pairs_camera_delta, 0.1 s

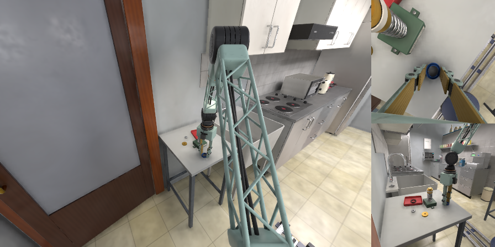R 147 230 1097, 0 86 51, 84 28 -47, 43. Camera 780, 0 -86 -51

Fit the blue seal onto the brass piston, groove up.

position x=+0 y=-24 z=-11 rotation rx=+0.1 ry=+0.1 rz=-0.1
